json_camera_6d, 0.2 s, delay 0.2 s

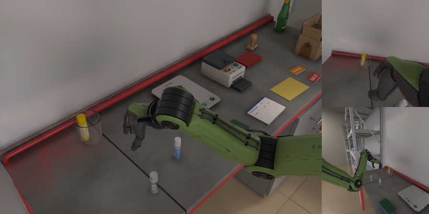R -76 80 779, -30 75 59, -31 -66 69, 43, tips 14 18 124, 21 76 125, 4 76 125, -12 76 122. Camera 1435, 0 -76 -65
{"arm": {"position": [-0.076, 0.080, 0.779], "rotation": [-0.902, -0.023, -0.431, -0.311, -0.657, 0.687], "gripper": 0.043, "thumb": [0.014, 0.018, 0.124], "index": [0.021, 0.076, 0.125], "middle": [0.004, 0.076, 0.125], "ring": [-0.012, 0.076, 0.122]}}

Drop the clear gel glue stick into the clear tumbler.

{"arm": {"position": [-0.023, 0.126, 0.757], "rotation": [-0.897, 0.011, -0.442, -0.349, -0.633, 0.691], "gripper": 0.043, "thumb": [0.015, 0.018, 0.124], "index": [0.021, 0.076, 0.125], "middle": [0.004, 0.076, 0.125], "ring": [-0.012, 0.076, 0.122]}}
